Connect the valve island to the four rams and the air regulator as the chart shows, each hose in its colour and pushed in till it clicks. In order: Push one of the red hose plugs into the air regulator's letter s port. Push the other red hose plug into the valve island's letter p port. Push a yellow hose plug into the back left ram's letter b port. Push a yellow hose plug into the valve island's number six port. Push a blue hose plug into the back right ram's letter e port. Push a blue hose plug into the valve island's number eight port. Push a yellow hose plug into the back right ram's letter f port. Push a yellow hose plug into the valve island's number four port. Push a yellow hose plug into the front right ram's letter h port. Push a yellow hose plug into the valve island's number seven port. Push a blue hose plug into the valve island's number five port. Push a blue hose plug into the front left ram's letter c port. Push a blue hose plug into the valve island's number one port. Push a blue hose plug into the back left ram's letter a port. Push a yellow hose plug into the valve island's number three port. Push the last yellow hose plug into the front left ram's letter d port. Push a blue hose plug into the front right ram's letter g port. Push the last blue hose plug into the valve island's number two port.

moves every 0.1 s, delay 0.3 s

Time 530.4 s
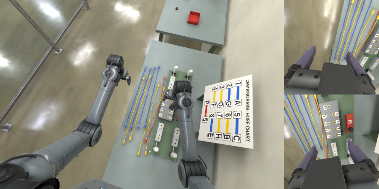C569 R550694312500600500596500471094e551646221 L468690346500600500596500471094e443644259

hold
B500502495
B499506482
B497512465
B496517450
B496520440
B496522436
B497521438
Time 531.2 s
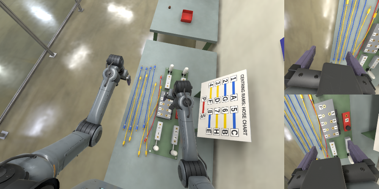C569 R550694312500600500596500471094e552646222 L468690346500600500596500471094e443644258

B497519446
B497514458
B498508474
B499504489
B498504488
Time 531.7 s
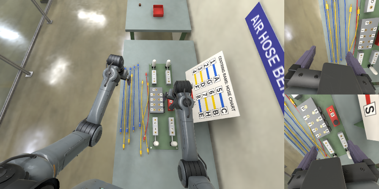C569 R550694312500600500596500471094e552646222 L468690346500600500596500471094e443644258

B495508473
B492513455
B490517442
B489520436
B490520437
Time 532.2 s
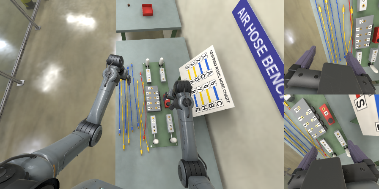C569 R550694312500600500596500471094e552646223 L468690346500600500596500471094e443644258

B491518443
B492514453
B494509468
B498504486
hold
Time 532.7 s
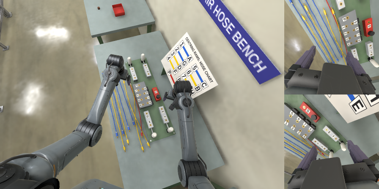C569 R550694312500600500596500471094e552646223 L468690346500600500596500471094e443644258

hold
hold
hold
hold
hold
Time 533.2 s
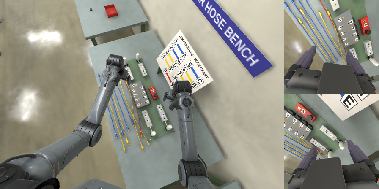C569 R550694312500600500596500471094e551646221 L468690346500600500596500471094e443644259

R500504500e500504500 L500504500e500504500
R500511500e500511500 L500511500e500511500
R500518500e500518500 L500518499e500518500
R500524500e500521500 L500524500e500521500
R500526500e500521499 L500526500e500521500
R500522500e500520499 L500522500e500520500
